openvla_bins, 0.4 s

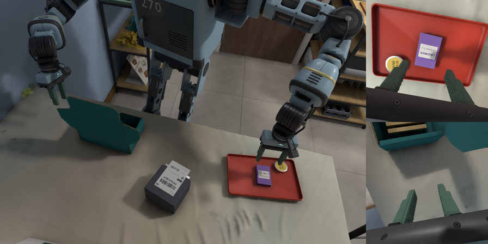R -483 -90 983, 0 82 57, -24 55 -80, 40. L 313 136 907, -9 73 68, -99 -15 3, 68. Base. Camera 863, 7 -63 -77

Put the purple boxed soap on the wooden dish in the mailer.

128 128 128 128 128 128 92 125 162 150 128 128 128 150 128 128 128
